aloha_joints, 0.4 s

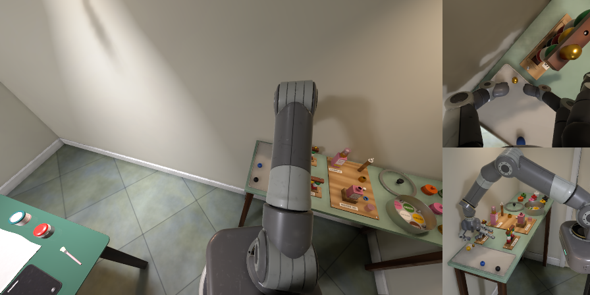R joints 13 56 -17 85 -1 38 125, 644 -310 62, 6 -20 -98, -96 -29 0, 24, tips 0 -25 158, 30 125 157, 0 23 160, -30 125 157. Torso joints 892. Base. Camera 16 149 896, 62 -6 -78, -10 -100 0
[0.219, 0.983, -0.298, 1.486, -0.014, 0.657, 2.177, 0.16, 0.000, -0.025, 0.158, 0.030, 0.125, 0.157, 0.000, 0.023, 0.160, -0.030, 0.125, 0.157, 0.892, 0.000, 0.000, 0.000]

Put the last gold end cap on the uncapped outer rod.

[0.221, 1.021, -0.293, 1.475, 0.002, 0.627, 2.185, 0.16, 0.000, -0.025, 0.157, 0.030, 0.125, 0.157, 0.000, 0.023, 0.160, -0.030, 0.125, 0.157, 0.892, 0.000, 0.000, 0.000]
